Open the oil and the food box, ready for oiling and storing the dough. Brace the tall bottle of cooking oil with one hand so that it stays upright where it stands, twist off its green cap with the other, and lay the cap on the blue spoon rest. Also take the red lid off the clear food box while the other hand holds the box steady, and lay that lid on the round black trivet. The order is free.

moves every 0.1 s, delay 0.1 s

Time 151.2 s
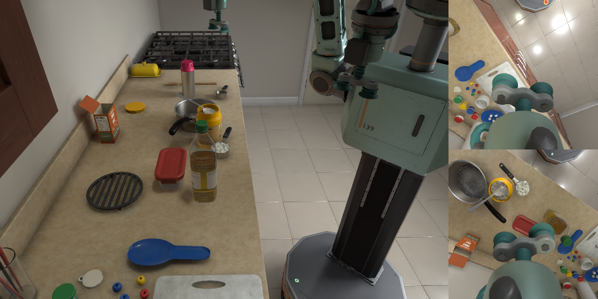C536 R497562492500600500572500431040e568515484 L562559378500600500572500431041e635526388

hold
R500501498500502500500 L498503502502498501500
R500503496500506500500e505499498 L496507505504496502500
R500507491500514500500e508499494 L491516509509491504500
R500512485500522500500 L485526515514486506500
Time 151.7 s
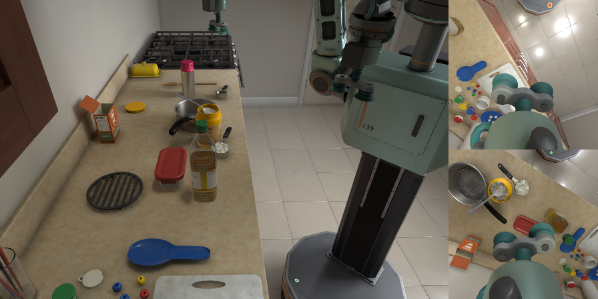C536 R497563491500600500568500426040e568514483 L561561380498600504575504434041e635526388

R499515480500529500500 L479534520519481508500
R498517477500533500500e503503481 L475539523522478510500
R498518477500534500500e502504482 L474542525523476511500
R498519477500534500500 L474542526524476511500
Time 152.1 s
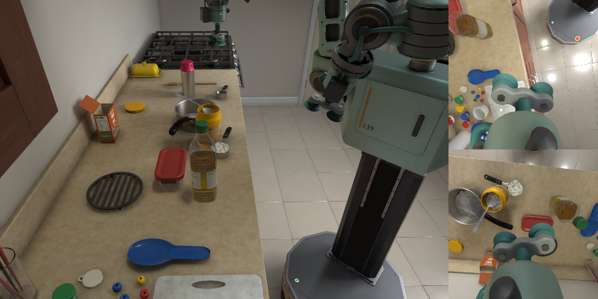C536 R497570483500600500530500405040e571515478 L551576388482594529588529462041e634526390

R499519478500535500500 L475541526524476511500
R499518477500535501500 L474542526524476512500
R499518477500535501500 L474542525524475512500e494507491
R498518476500535500500 L474542525524475511500e490511486
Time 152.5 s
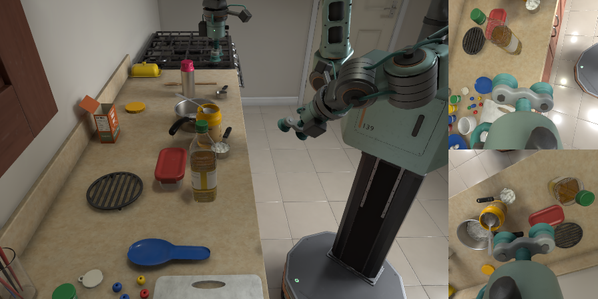C536 R496578473500600500480500402040e572516472 L540594399454575547587548507041e632527392

R498518476500535500500 L474542525524475511500e485518479
R498518477500534500500 L474543526523476511500e478525477
R499519477500534500500 L474543527523476511500
R499519477500535501500 L474543527524475511500e466542478
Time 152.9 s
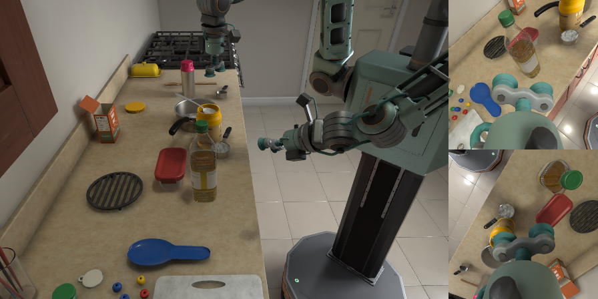C536 R495586463501600500435501424040e571517470 L529612409428550548569550552041e626534384

R498518478500535501500 L474543527524475511500e464558469
R498518477500535501500 L475542525524475511500e463571470
R499518476499535500500 L475542525524475511500e463586476
R499518476499535500500 L475543526524475511500e465601485
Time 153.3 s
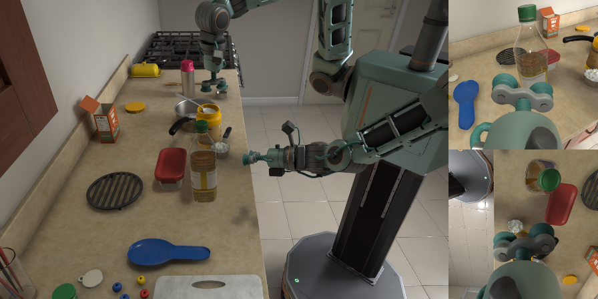C536 R494594453500600501406500467040e569518468 L518630420408523531538534586041e611557373

R498518479500533500500 L476541525522476511500e470605499
R498516481500530501500 L479537522520478510500e476596517
R499512485500524501500 L484529517516483507500e486575523
R501508490500516500500 L490519512511488505500e491552522
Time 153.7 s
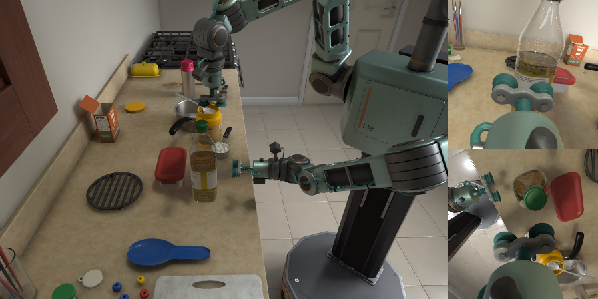C536 R493601444500600500401500512040e566520467 L508646430400504504505508600041e599597373

R501504494500509500500 L496510507506493503500e497529514
L499504503
hold
hold
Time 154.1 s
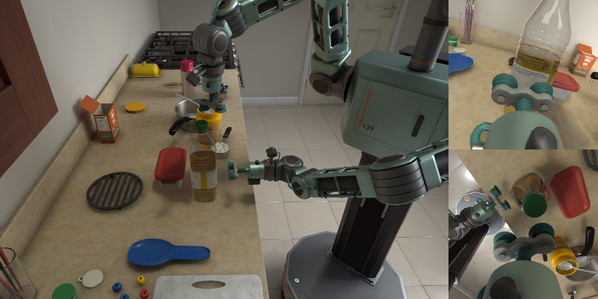C536 R493603442500600500403500524040e564520466 L506650432400500496496500600041e597612379

R500500499499500500460
R500502497
R499506494 L499500500500500501460
R497511489 L496500499
R496515485 L491501498
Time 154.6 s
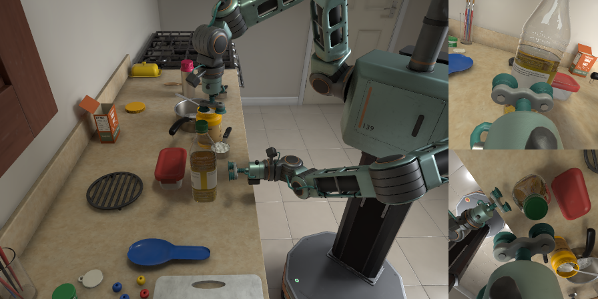C536 R493604441500600500403500524040e563521466 L506650432400500496496500600041e596612379

R496514488 L484501499501499499500
R498511493 L481501499
R500509498 L484500500500499500500
R501507500 L488500500
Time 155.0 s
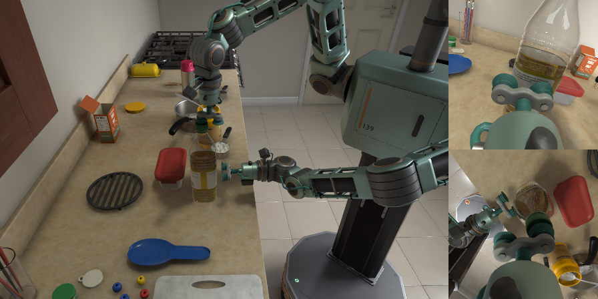C536 R491610436500600500403501524000e560523463 L500650432400500495495499600000e596615381

R501505500 L491500500
R500505499 L492501499
hold
hold
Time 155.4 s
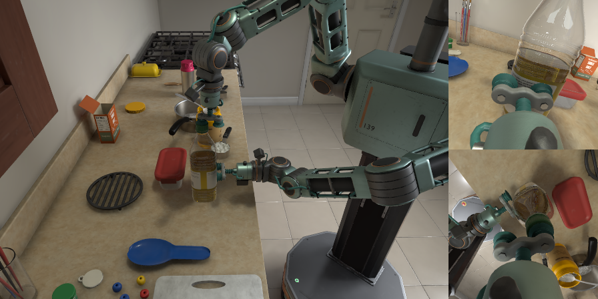C536 R492610436497600500403497524000e561524461 L497650432400499496496500600000e596617382

hold
hold
hold
R500510500
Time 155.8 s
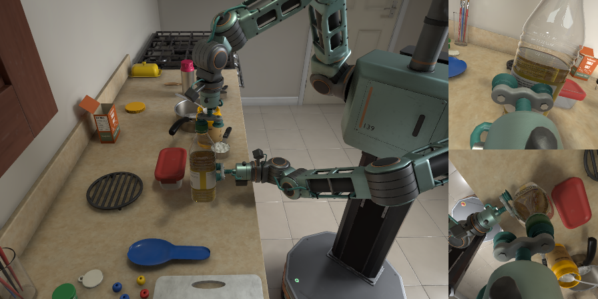C536 R492610436497600500403497524000e561524461 L496650432400499497497500600000e596616382

R500515500
R501519500
R500521500500498495500
R500519501500492495500 L495501499
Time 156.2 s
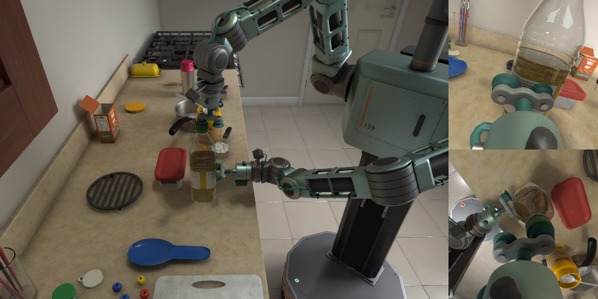C536 R492612436496600500403496524000e561524460 L496650432400499497497500600000e596617383

R500516503500484495500e493506494
R500515505500477495500
R500514506501471495500
R499514508501467495500
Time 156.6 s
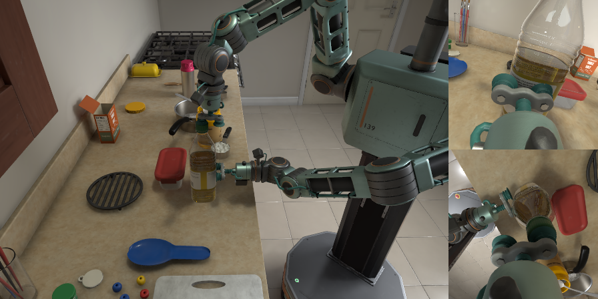C536 R492613437496600499400496506000e561525458 L496650432400499497497501600000e596617383

R498514509501465495500
R496514509502461495500
R495513509502457496500
R493511508503452496500e491512486
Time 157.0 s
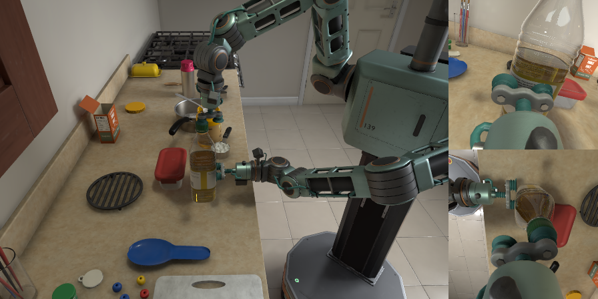C536 R491613440497600498409496458000e561526457 L496650432400499497497501600000e596617383

R491509508503449497500e490513485
R490506506503447497500e489512488
R489504505503446498500e489512489
R489502503503446498500e489512489
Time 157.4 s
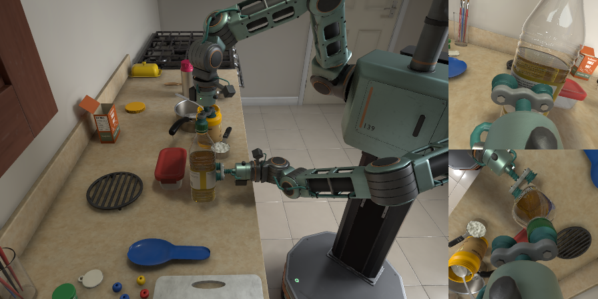C536 R488613442498600498459497409000e559529453 L496650432400499497497500600000e596617383

R489500500503446499500
R490500497502446500500
R491500496502447500500
R492500495502447500500
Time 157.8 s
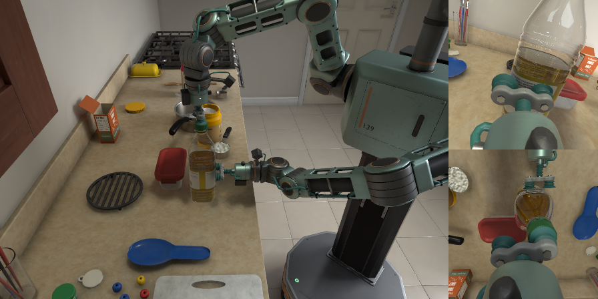C536 R484613443500600498534498406000e554533450 L495650432400500497497500600000e596617382

R493500493502446501500
R494501492502446501500e495515484
R496501490502447502500e497515484
R498501489501447502500e501509489
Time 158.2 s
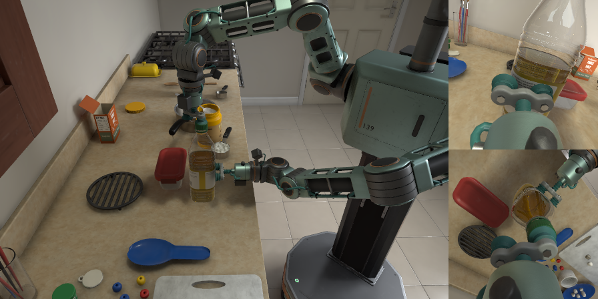C536 R480612440502600499590498456000e549538447 L495650432400499497497500600000e596617383

R500501489500446502500e504505492
R502501490500446502500e506502492
R504501490500447502500e509501493
R506501491499447502500e510499493
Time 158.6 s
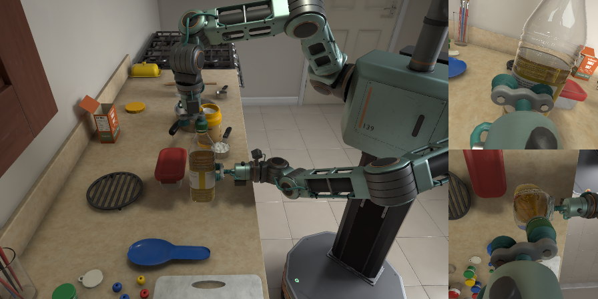C536 R480612435502600500595498531000e549540445 L495650432400499497497500600000e596617383

R508501492498447501500e511498494
R509500494498447501500e512497494
R510500495498447501500e513497495
R511500498497447500500e512496496
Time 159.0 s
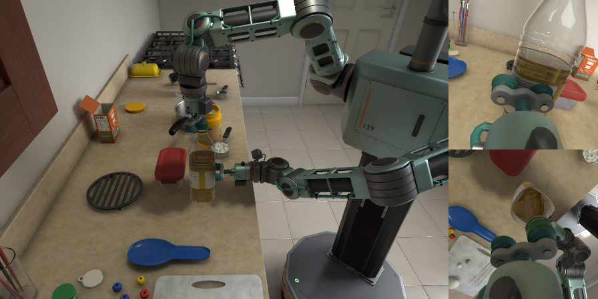C536 R483612432501600502547498588000e552540443 L495650432400499497497500600000e596617383

R512500500497447499500e512495498
R511500502497447499500e511496498
R510500503497449499500e509497498
R508500504498457499500e507496501
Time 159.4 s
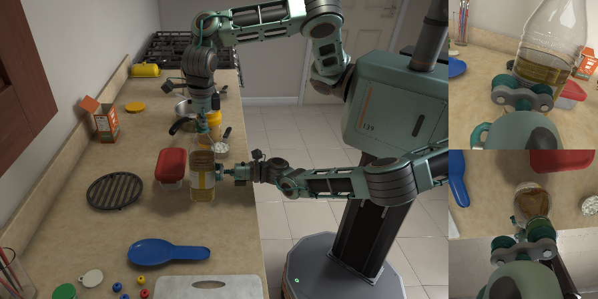C536 R487612432499600502472498596000e557539440 L495650432400499497497500600000e596617383

R506499504498467498500
R504496503498480498500
R502492502498491498500
R501491501498497498500
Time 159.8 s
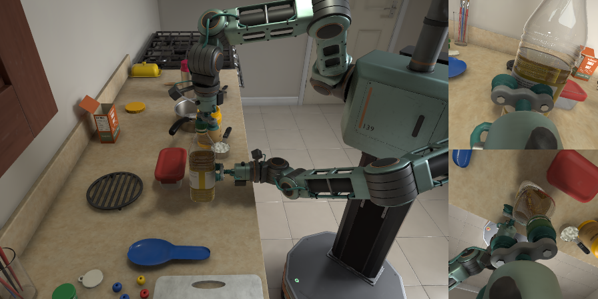C536 R490611433498600502430497571000e561539439 L495650432400499497497500600000e596617382

R500491501
R500495500
hold
R500501500497500497500
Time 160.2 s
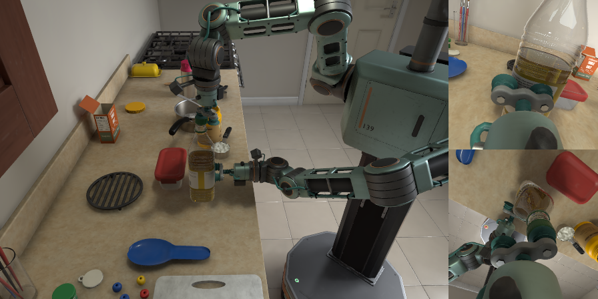C536 R490608433498600502428497569000e561537440 L495650432400500497497500600000e596617382

hold
R500500501497500497500
hold
R500499500 L500500500500498500530
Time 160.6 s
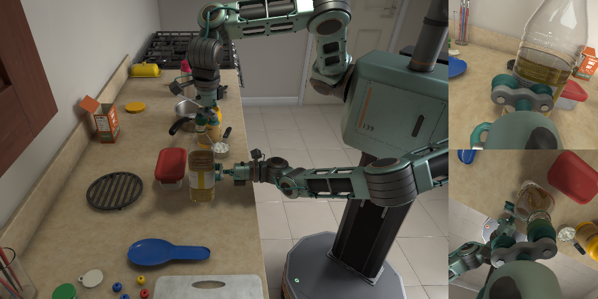C536 R490608433499600501428499569000e561537441 L495650432400500497497500600000e596617382

R500494500498501497500
R500488499
R497483495497501498500
R495483491497502499500
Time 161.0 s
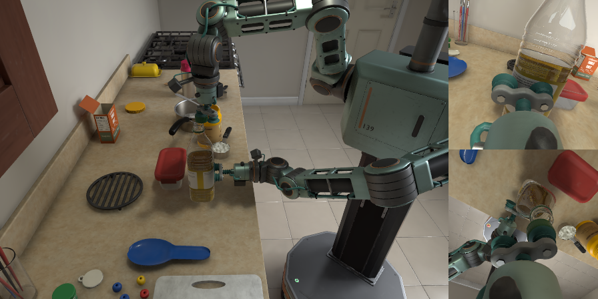C536 R490605433500600500428500569000e560536443 L495650432400500497497500600041e596617382

R497489492 Le505516498
R499496496 L500501500e509532497
L501502498500499500500e512539498
L501501499e514540501
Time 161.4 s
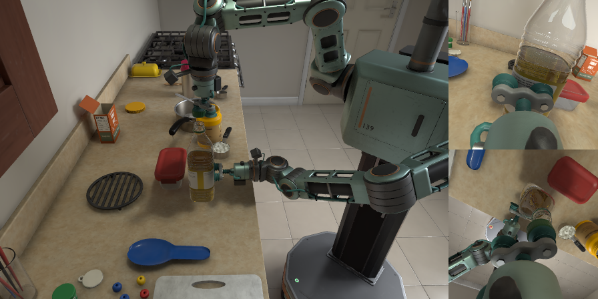C536 R489600430499600500429500571000e559534445 L495650432400500495495500600041e598623382

L501501500500500500500e515540504
Le516540508
L500501499e516539512
L500502499e517537516
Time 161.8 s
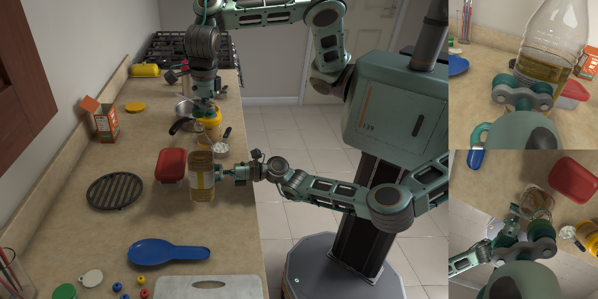C536 R489600430499600500429500571000e559534445 L495650432400500495495500600041e604640383

R498501494497501498500 L503502500500500500500e516532516
R489503476496504499500 L508501501e512521507
R481509460495507501500 L515500501e510511495
R476523453494510502500 L523500500501501500500e512508486
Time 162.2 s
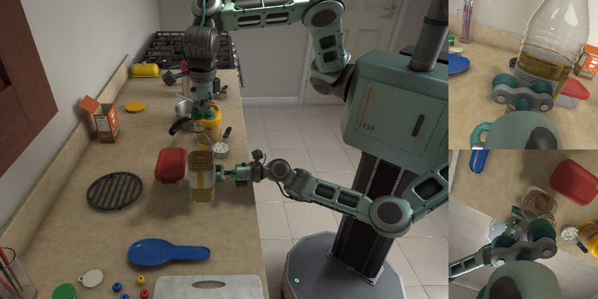C536 R487601426499600498431500572000e556535446 L497650432400500495495500600041e610653388

R476535453493511502500 L529500498504503501500
R478543458492510502500 L532499495508508502500
R479548464494510504500 L532498492513514503500
R479551466494510504500 L530497489517517503500
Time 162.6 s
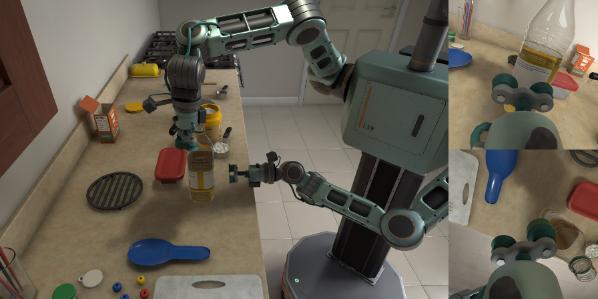C536 R477614407494600493442502581000e546545441 L508650431400499500500494600041e617657380

R479552465493510503500 L528497488519519503500
R479552466492509503500 L526497487520520504500
R479552467492509503500 L525498488520520504500
R479552467492509503500 L525497488519520503500
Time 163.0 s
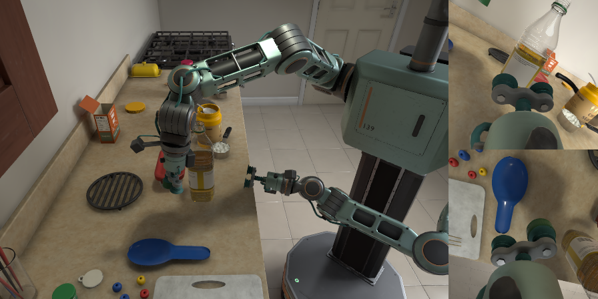C536 R469635393486599490454503589000e539561435 L520649426404491525526469591041e631659364

R480550468492509502500 L526497488519520503500
R481546470492508502500 L526497487519520504500
R484539475492507502500 L526498487520520504500
R488527483494505502500 L525498487520520503500
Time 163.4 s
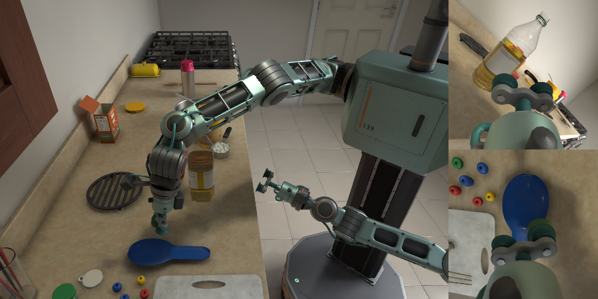C536 R461655379481597485466507594000e529583434 L531647421415477547551449569041e642659355

R493516490495503501500 L525499487519519503500
R497507495 L525500486519519504500
L524501486519519504500
L522502485519519504500
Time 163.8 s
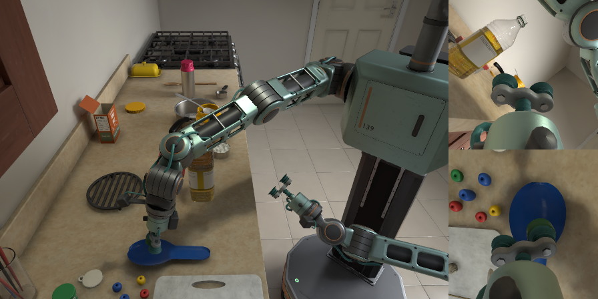C536 R457664375477596483471510595000e525594435 L542647415431459560569436535041e650661353

R499500500496499499500 L522503485519519504500
L522505484520519504500
R499500500496499499500 L521505484520519504500
L520506483519519504500
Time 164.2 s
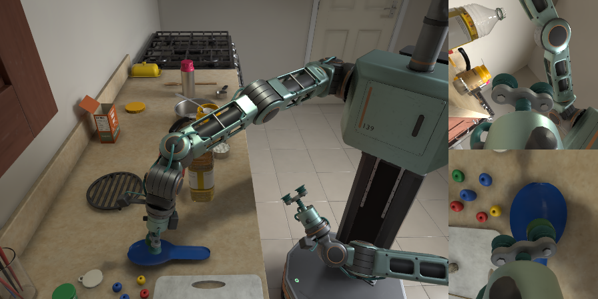C536 R457663375477596482471511595000e526593435 L552648409451439562576435496041e654667357

R500500499497499499500 L519508482519519503500
L519509482520519503500
L518509482520519504500
R499500500 L518510481520519504500
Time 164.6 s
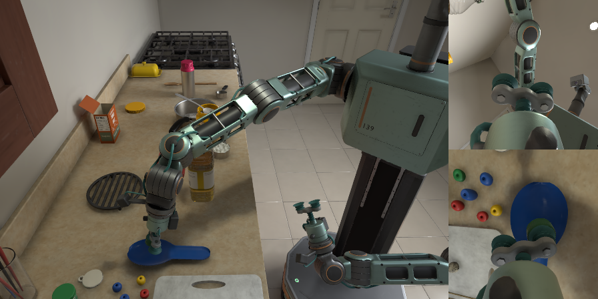C536 R457664375478596481471512595000e526593435 L560651401470421554572444458041e656675368

L518510481520519504500
L518510481520518503500
L518510481520518503500
L519510481520519504500e499509528
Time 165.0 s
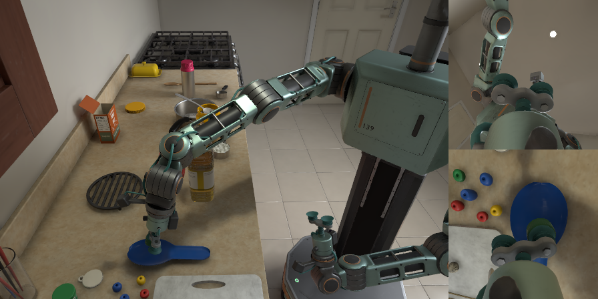C536 R457664375478596481471512595000e525593435 L567656392487407536558464427041e656682383

L518510481520519504500e498506523
L516509482518517504500e498504518
L514508485515515503500e496500507
L510505489511511502500e495497496
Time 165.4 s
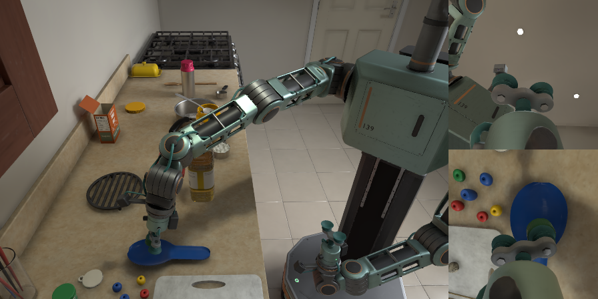C536 R457664375478596481471512595000e525593435 L575660384498401511536489408041e655685393

L506502492507506501500e495497493
L503501496503502501500e496498495
hold
hold
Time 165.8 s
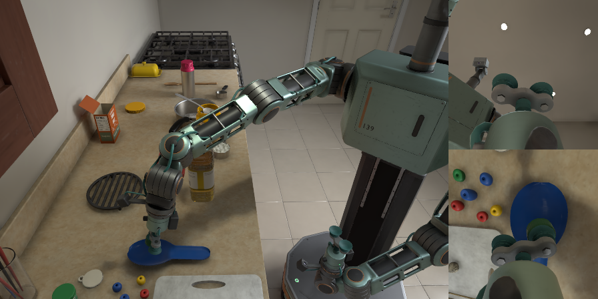C536 R457664375478596481471512595000e525593435 L578662380500400500526500403041e654684392

R499507498
R499513497
R498516497 L499500500
R498515497
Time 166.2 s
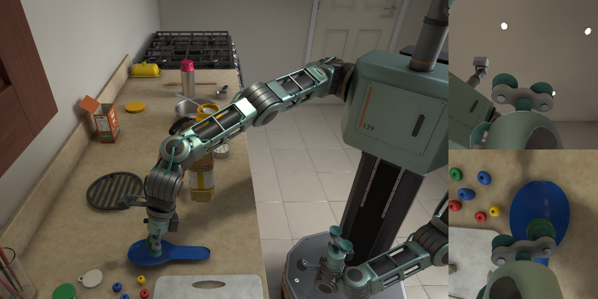C536 R457666374478596481471512595000e525596435 L578662381500400500526500403041e654684391

R499512498
R500510499500500500530
R500506499
hold
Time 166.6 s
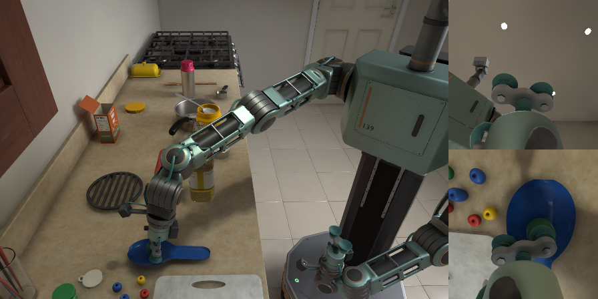C536 R457671374478596483471510595000e524603436 L578661381500400500526500404041e654684391

hold
hold
hold
hold
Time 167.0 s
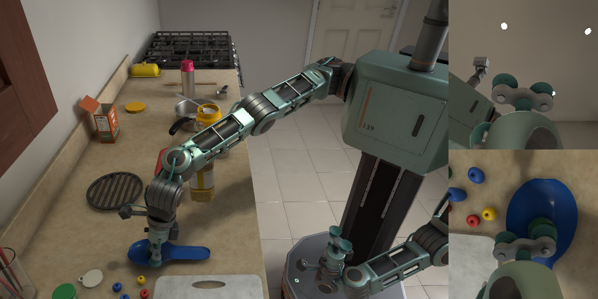C536 R457672373478596482471511595040e524603436 L578662381500400500526500404041e654684391

hold
hold
hold
hold
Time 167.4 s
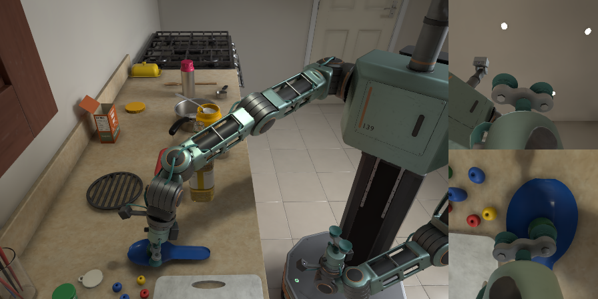C536 R457672373478596481471512595040e524603436 L578662381500400500526500403041e654684391

R500494500
R500486501
R501475504
R502470510500500499500
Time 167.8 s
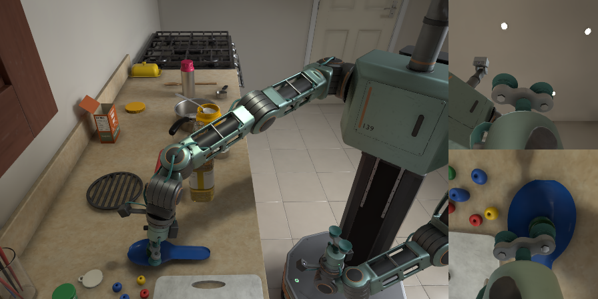C536 R457670373478596481471512595040e524601436 L578662381500400500526500403041e654684391

R499473524501502498500
R496481540502503497500
R493487553503504496500
R491490560503505495500
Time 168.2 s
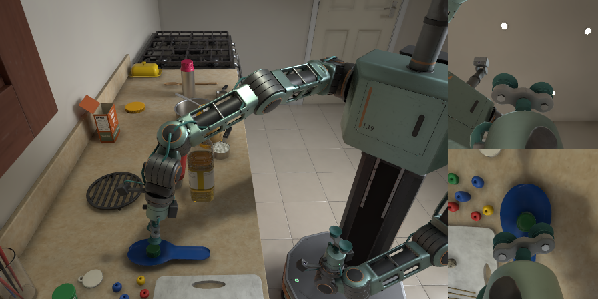C536 R456659383480596483473512596040e527584435 L578662381500400500526500404041e654684391

R491491563503505494500
R492491563503505494500e492476520
R494493563504505494500e492478521
R497494563504505495500
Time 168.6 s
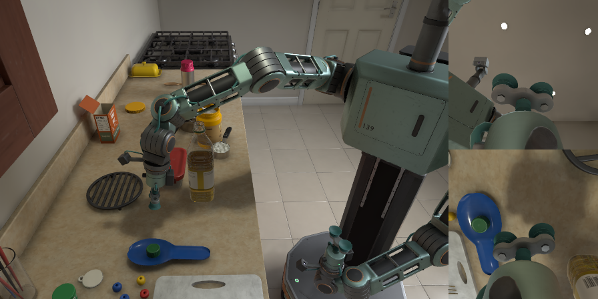C536 R453655409486598487481510598040e525572441 L578662381500400500526500403041e654684391

R501496563504505495500
R504497563504505495500
R507498563504505495500
R509500562504505495500
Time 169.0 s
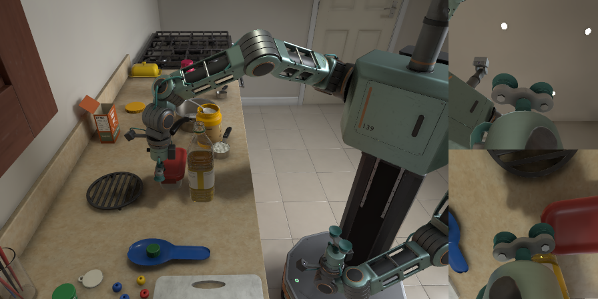C536 R453653436492599493489506599040e524565448 L578662381500400500526500404041e654684391

R509500557504504495500
R508500549504504496500
R506500534503503497500
R504500521
